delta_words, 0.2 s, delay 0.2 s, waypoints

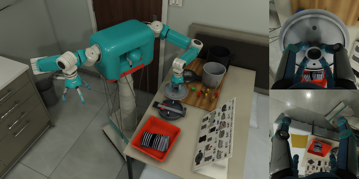R -326 789 789, 0 100 0, 81 0 59, 126, tips 0 -73 123, 72 0 123, 0 72 123, -72 0 123. L 254 1068 1103, -1 100 0, 94 1 33, 35, tips 0 24 123, 23 0 123, 0 -24 123, -25 0 123. Base. Camera 1239, -2 70 72, 100 3 0

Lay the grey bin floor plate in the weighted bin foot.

R right 0i500500500r500500500 L left 33 down 48 near 65 tipnear 1 close 14t500483492i476501488m500523488r524501488 B500500500
